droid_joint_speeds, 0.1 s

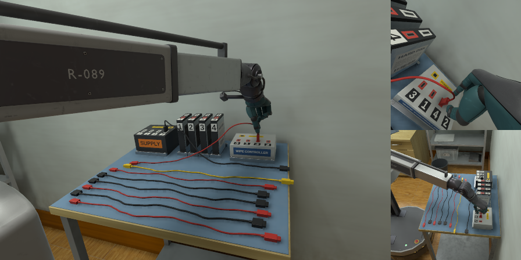R joints 19 83 219 5 -45 -25, 816 -250 113, 0 -17 -98, 100 -1 0, 9, tips 15 27 122, 15 67 123, 6 36 87, -9 31 78, -18 32 70. Torso joints 700. Base. Camera 1 -329 386, 88 35 -31, 34 -94 -9

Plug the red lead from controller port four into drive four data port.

[0.06, 0.21, -0.068, -0.03, -0.16, -0.16, 1.00, 0.000, 0.000, 0.000, 0.000, 0.000, 0.000, 0.000, 0.000, 0.000, 0.000, 0.000, 0.000, 0.000, 0.000, 0.000, -0.001, 0.000, 0.000, 0.00]
